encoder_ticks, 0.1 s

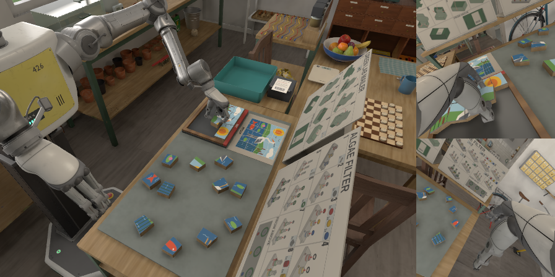R joints 73 66 -38 129 -108 101 -108, 486 -176 343, 0 0 -100, 100 0 0, 104, tips 9 -10 133, 25 112 135, 7 113 135, -11 113 131. L joints 10 95 -51 117 28 -17 82, 508 466 65, 4 -26 -97, -100 -5 -2, 21, tips 16 -25 122, 17 -75 123, 7 -49 68, -11 -47 60. Torso joints 773. Base. Camera 874 -339 835, -32 63 -70, 89 46 1
2875,2799,1613,3519,824,3198,818,104,9,-10,133,25,112,135,7,113,135,-11,113,131,2163,3125,1468,3385,2361,1855,2976,21,16,-25,122,17,-75,123,7,-49,68,-11,-47,60,773,0,0,2048

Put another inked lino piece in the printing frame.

2875,2799,1613,3519,824,3198,818,104,9,-10,133,25,112,135,7,113,135,-11,113,131,2142,3112,1485,3376,2335,1857,2987,5,16,-37,119,19,-63,119,7,-48,68,-11,-47,60,773,0,0,2048
